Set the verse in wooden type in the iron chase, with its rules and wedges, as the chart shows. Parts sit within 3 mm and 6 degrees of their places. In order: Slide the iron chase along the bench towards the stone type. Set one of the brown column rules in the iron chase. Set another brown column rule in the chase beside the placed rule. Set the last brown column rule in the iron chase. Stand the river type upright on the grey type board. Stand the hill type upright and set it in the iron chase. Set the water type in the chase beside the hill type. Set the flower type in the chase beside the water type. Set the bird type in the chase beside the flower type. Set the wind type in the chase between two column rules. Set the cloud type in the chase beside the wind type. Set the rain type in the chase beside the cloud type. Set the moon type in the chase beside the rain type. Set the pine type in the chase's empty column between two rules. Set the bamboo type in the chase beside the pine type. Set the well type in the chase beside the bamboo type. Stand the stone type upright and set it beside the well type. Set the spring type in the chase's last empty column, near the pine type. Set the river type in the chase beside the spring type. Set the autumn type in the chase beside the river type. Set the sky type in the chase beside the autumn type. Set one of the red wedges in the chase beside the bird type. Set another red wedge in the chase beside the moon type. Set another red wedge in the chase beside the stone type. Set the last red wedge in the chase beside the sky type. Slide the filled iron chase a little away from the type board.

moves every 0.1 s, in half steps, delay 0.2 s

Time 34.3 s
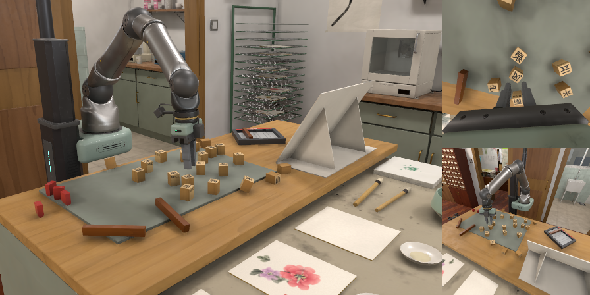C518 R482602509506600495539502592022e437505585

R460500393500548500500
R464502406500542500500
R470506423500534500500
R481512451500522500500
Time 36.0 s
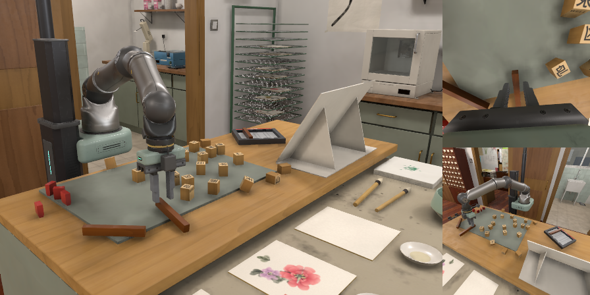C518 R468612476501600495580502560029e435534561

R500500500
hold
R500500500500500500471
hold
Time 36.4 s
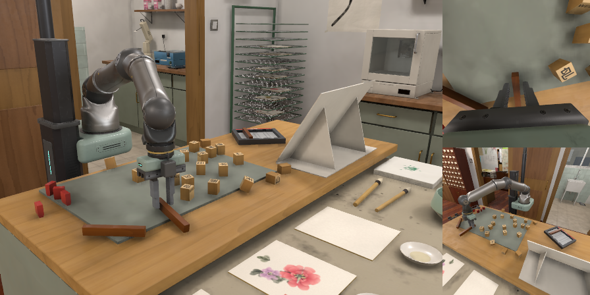C518 R468614476501600495580502560029e435536561

hold
hold
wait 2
R500480500
R500458500
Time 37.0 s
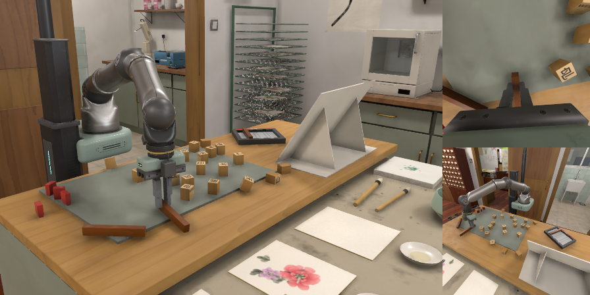C518 R468614476501600495580502560014e435536561

R501436502
R503426505500498500500
R510442522500490500500
R519468544498480501500
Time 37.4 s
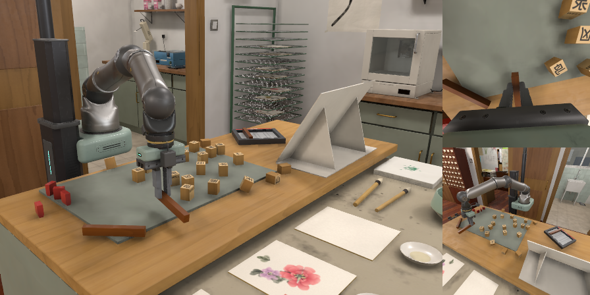C518 R468606476501600495580502560014e434532562

R534488572496466502500
R543496595496456502500
R548500606496450502500
R550500609496448502500
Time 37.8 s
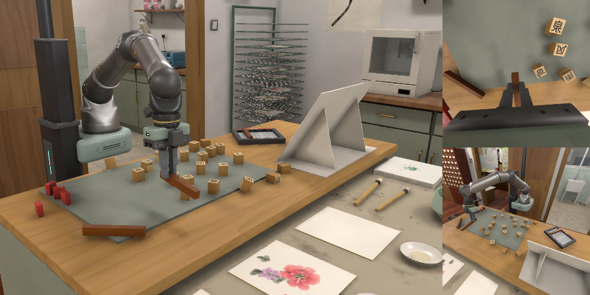C518 R473597485502600494569503572014e436520570

R550498609496448502500
R550498609496448502500
R550500609498448501500
R551500608497448499500
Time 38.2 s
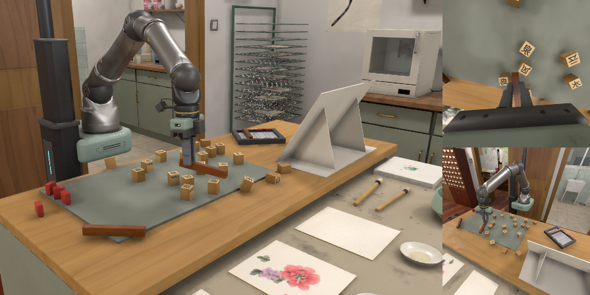C518 R484597509504600491536507593014e438506586

R551500608496448500500
R550498611496448500500
R551500611497450499500
R550500609498450496500
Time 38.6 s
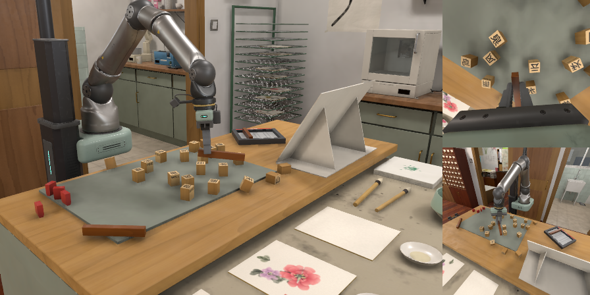C518 R496597534507599490496510599014e437497598

R551500608498448496500
R551498608496448497500
R551500613496448497500
R551500613498448496500
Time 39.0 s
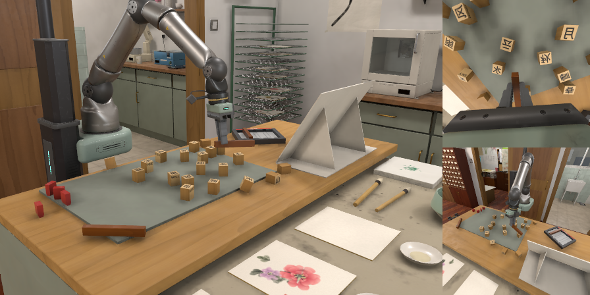C518 R508597558512599492457513590014e437493607

R550500611500448496500
R550500609498448496500
R550500611498448496500
R551500613500450496500
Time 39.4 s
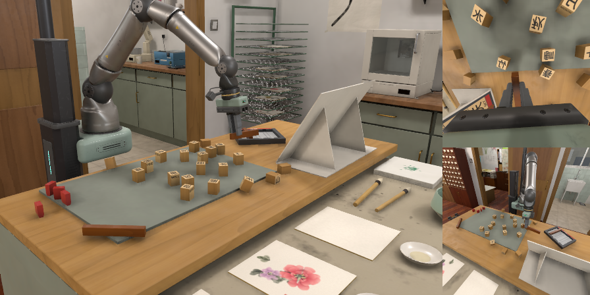C518 R520597583517598496426516565014e438492613

R550500611500448496500
R549498612502448495500
R549500612502450495500
R546500607500452496500
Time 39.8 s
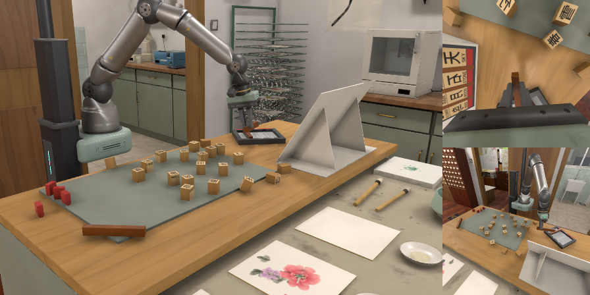C518 R531597608520598503406519530014e442494618

R539506592500458496500
R531516570503468496500
R518534538502482499500
R508550516502492499500
